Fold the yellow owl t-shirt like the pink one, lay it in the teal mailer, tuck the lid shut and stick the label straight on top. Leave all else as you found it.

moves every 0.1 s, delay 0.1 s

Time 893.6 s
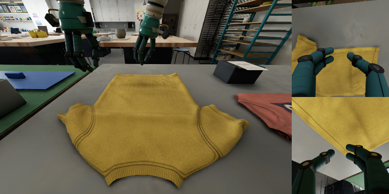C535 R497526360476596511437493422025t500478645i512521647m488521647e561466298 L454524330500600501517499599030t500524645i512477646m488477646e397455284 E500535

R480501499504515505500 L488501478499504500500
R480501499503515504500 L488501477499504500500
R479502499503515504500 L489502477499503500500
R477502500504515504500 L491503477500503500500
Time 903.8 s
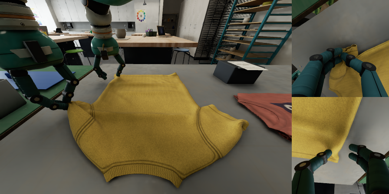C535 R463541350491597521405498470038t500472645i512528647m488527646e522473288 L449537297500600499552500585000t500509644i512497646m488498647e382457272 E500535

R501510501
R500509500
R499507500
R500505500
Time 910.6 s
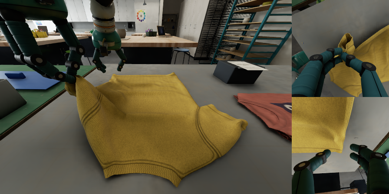C535 R464533352483592534402490481044t500469646i512530647m488530647e537467294 L461518296500600500539500592000t500509644i512497646m488498647e389450278 E500535

R500494500502502501500 L514494499500496500500
R501494500501502501500 L514494499500496500500
R501495500501502501500 L514494500500496500500e512494508
R501495500501502501500 L513495500500496500500
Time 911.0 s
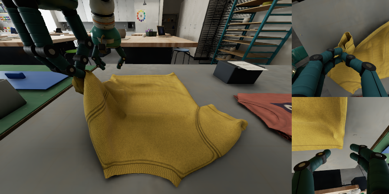C535 R464530352483591537402488484044t500469646i512530647m488530647e539466295 L467515296500600500533500594000t500509644i512497646m488498647e394449282 E500535

R501495500501502501500 L514496499500496500500
R502496500501502501500 L515496499500496500500
R502496500501502501500 L514497500500497500500
R502497500501501501500 L511498500500498500500
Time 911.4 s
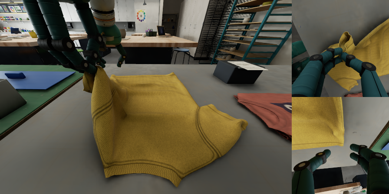C535 R464528352483590539402487486044t500469646i512530647m488530647e540464295 L473513295500600500528500596000t500509644i512497646m488498647e400447285 E500535

R501498500501501501500 L508499500500498500500
R500499499
L501500500
hold
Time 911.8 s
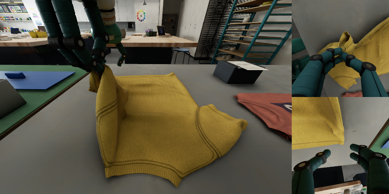C535 R465527352482590540402486487044t500469646i512530647m488530647e542464296 L476513295500600500525500597000t500509644i512497646m488498647e403447287 E500535

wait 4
R500499501
hold
R500500500
hold
R500500499
R501500496499499499500
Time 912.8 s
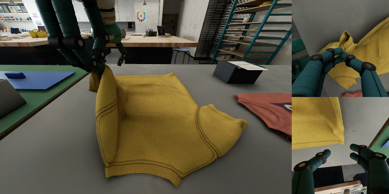C535 R465527352482590540402486487044t500469646i512530647m488530647e542464296 L476513295500600500525500597000t500509644i512497646m488498647e403447287 E500535

R501500492497497498500
R501500488495496497500
R502501485493495495500e497495499
R501503484492494495500
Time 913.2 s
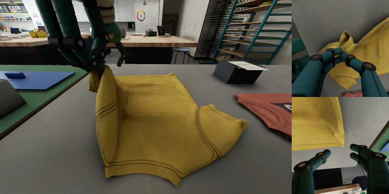C535 R465527349483592536402488484044t500469646i512530647m488530647e542463296 L476513295500600500525500597000t500509644i512497646m488498647e403447287 E500535

R501505484491493494500
R501507485490492493500
R500508486490491493500
R500512489492493494500
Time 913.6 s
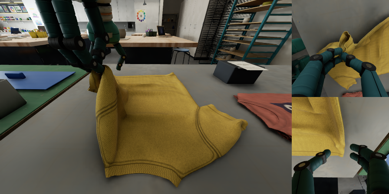C535 R466529341490597520404495474044t500469646i512530647m488530647e537464295 L476513295500600500525500597000t500509644i512497646m488498647e403447287 E500535

R499515492494496495500
R499517495496497496500
R500518498497498497500
R500518499498499498500
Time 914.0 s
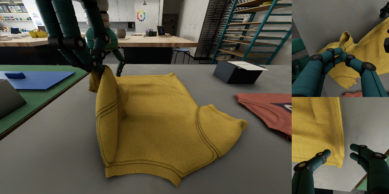C535 R466535338495599512405499468044t500469646i512530647m488530647e533467293 L476513295500600500525500597000t500509644i512497646m488498647e403447287 E500535

R500517500498500499500
R500514500499500499500
R500510500
R500505500
